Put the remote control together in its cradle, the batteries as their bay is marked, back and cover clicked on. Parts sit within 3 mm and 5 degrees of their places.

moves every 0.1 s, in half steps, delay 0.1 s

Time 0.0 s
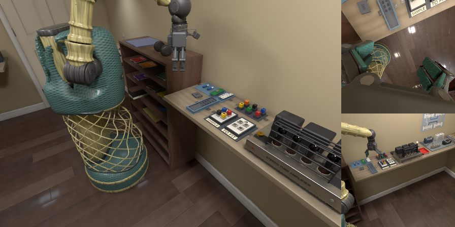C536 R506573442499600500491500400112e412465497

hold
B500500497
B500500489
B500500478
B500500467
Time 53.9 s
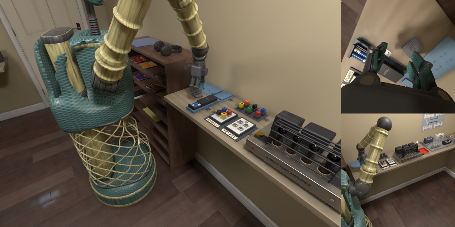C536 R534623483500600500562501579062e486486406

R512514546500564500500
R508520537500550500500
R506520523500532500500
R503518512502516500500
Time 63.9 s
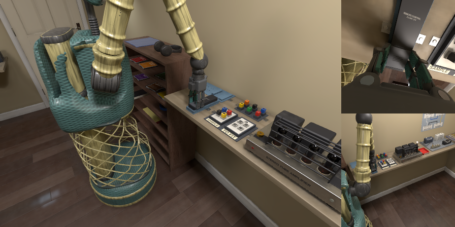C536 R530631455500600500556500417047e471470438

R498486500
hold
hold
hold
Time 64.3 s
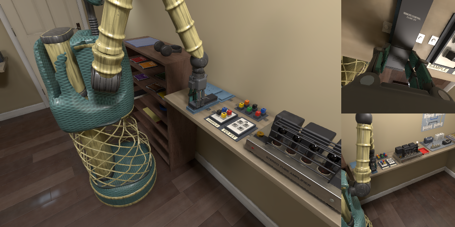C536 R530629455500600500556500417047e469469438

R500506500
R500512500
R500510500
R500504500
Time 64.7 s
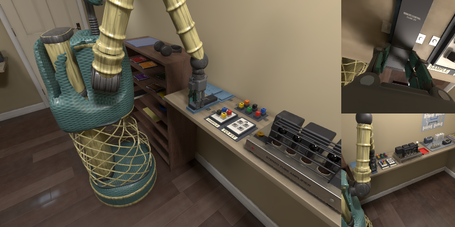C536 R530631455500600500556500417047e471470438

R500502500500502500500
hold
hold
R500502500500500500511
hold
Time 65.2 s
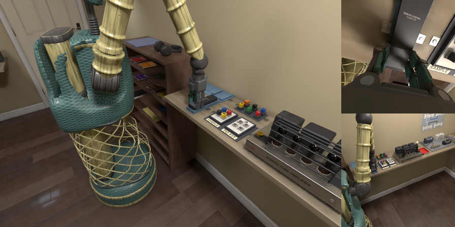C536 R530631455500600500556500417048e471470438

hold
R500500500500502500500
hold
hold
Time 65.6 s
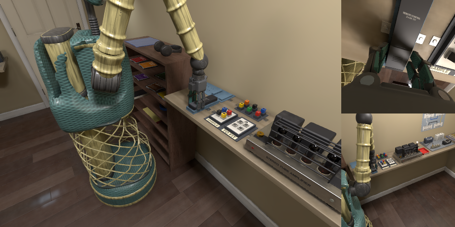C536 R530631455500600500556500417058e471470438

R499488502
R499474502
R498450500
R500434500500500500527
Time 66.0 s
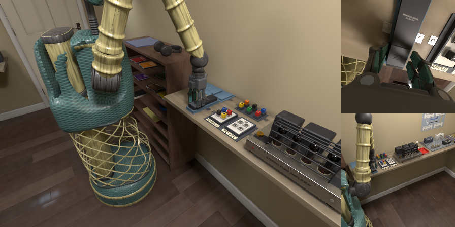C536 R530625455500600500556500417058e466468437

R500442500
R500460502
R500472502
R498474500e473490530
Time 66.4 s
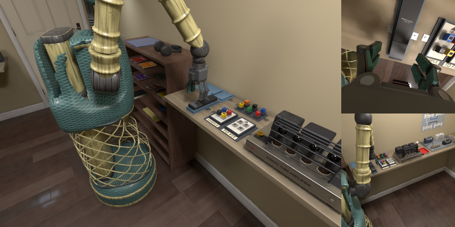C536 R530616455500600500556500417085e458465435

R498470499e467486595
R499470502e466488633
R503472505e471496627
R504482501e482502583
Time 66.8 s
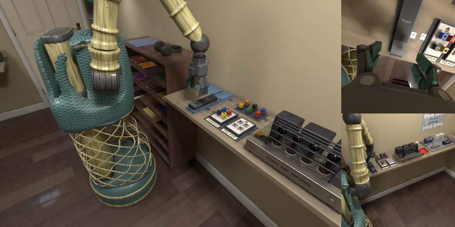C536 R530610456500600500556500417085e451462451

R501492498e492502533
Re500500506
hold
hold
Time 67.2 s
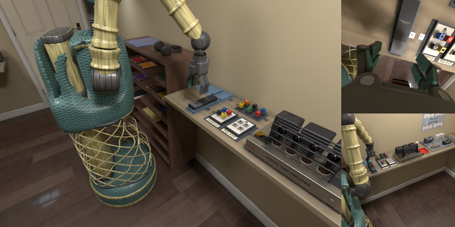C536 R530608455500600500555500417085e448463461

hold
hold
hold
hold
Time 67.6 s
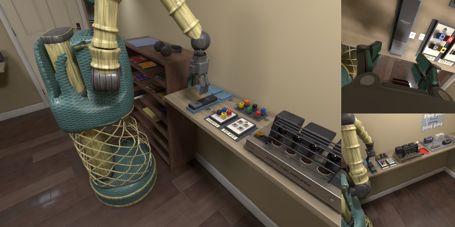C536 R530608455500600500555500417085e448463461

hold
hold
hold
hold
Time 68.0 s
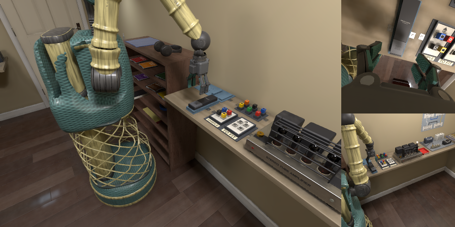C536 R530608455500600500555500417085e448463461

done
